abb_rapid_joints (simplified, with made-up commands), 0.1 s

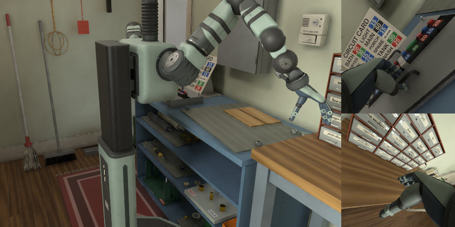R joints 140 5 -78 121 -49 3 -3, 343 -536 248, 0 0 -100, 77 -64 0, 81, tips 13 -10 103, 18 89 104, 3 90 105, -11 90 102. L joints 138 60 -38 74 -35 -18 -53, 418 617 87, 7 -1 -100, -100 4 -7, 29, tips 12 -19 104, 18 -61 105, 3 -60 105, -10 -61 102. Torso joints 754. Base. Camera -446 -1083 566, 45 83 -33, 88 -48 1
T_ROB_R: MoveAbsJ [140.4,5.1,-77.7,120.7,-49.4,3.1,-3.4], v10, fine, tool0;
T_ROB_R: g_MoveTo 80.6;
T_ROB_R: Set_thumb [12.5,-10.4,103.3];
T_ROB_R: Set_index [17.7,89.0,104.3];
T_ROB_R: Set_middle [3.3,89.6,105.3];
T_ROB_R: Set_ring [-10.5,89.9,102.2];
T_ROB_L: MoveAbsJ [138.1,60.2,-38.2,73.8,-35.1,-18.5,-52.6], v10, fine, tool0;
T_ROB_L: g_MoveTo 29.4;
T_ROB_L: Set_thumb [12.5,-18.6,104.2];
T_ROB_L: Set_index [17.5,-60.6,105.2];
T_ROB_L: Set_middle [3.1,-60.5,104.9];
T_ROB_L: Set_ring [-10.3,-60.5,102.1];
Set_torso [754.0];
Set_base [0.0,0.0,0.0];

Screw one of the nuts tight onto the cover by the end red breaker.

T_ROB_L: MoveAbsJ [141.3,58.4,-41.2,74.8,-35.6,-19.4,-51.4], v150, fine, tool0;
T_ROB_L: g_MoveTo 30.1;
T_ROB_L: Set_thumb [12.6,-18.5,104.2];
T_ROB_L: Set_index [17.5,-60.8,105.1];
T_ROB_L: Set_middle [3.1,-60.1,104.8];
T_ROB_L: Set_ring [-10.3,-60.6,102.0];
Set_base [0.0,0.1,0.0];
